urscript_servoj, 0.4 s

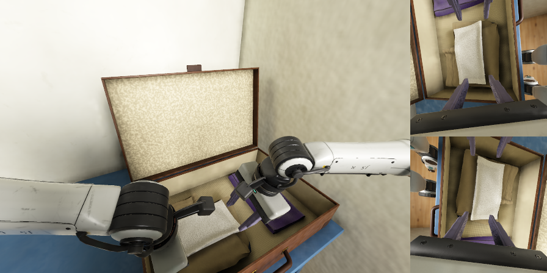R joints 91 75 -92 138 -102 74 -25, 374 -239 155, 28 14 -95, 96 -1 28, 60. L joints 106 8 -105 116 -100 69 24, 371 -53 153, 28 -14 -95, -96 -8 -27, 60. Torso joints 383. Base. Head -24 30. Camera 153 -37 578, 79 -36 -50, -41 -91 0
servoj([1.5829, 1.3032, -1.6142, 2.4102, -1.7837, 1.2949, -0.4412]) # right
rq_move(136) # right
servoj([1.8465, 0.1440, -1.8286, 2.0197, -1.7410, 1.2087, 0.4122]) # left
rq_move(136) # left
set_torso([0.383])
set_base([0.000, 0.000, 0.0000])
set_head([-0.4219, 0.5185])

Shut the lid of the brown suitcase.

servoj([1.5312, 1.3022, -1.6034, 2.4078, -1.8225, 1.2789, -0.4379]) # right
servoj([1.8267, 0.1381, -1.8466, 2.0180, -1.7702, 1.1996, 0.4242]) # left
set_torso([0.404])
set_base([0.000, 0.000, -0.0002])
set_head([-0.4201, 0.5197])
